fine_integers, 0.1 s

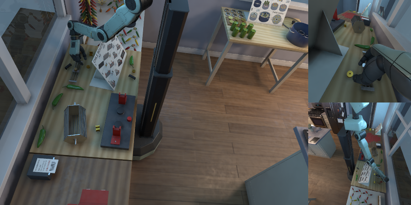R 453 -185 71, -37 7 -93, 26 97 -2, 24, tips 19 26 149, 20 86 150, 8 53 90, -13 48 80. Base. Camera 92 1050 1352, -12 -57 -81, -99 0 15
45259,-18484,7143,-3635,-27364,-368,2402,1940,2622,14898,2007,8601,15037,785,5267,8963,-1345,4843,7985,0,0,0

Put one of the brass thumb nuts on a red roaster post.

44221,-18770,5636,-3579,-27308,-626,2342,1956,2623,14903,1997,8559,15035,775,5308,8955,-1345,4843,7996,0,0,0
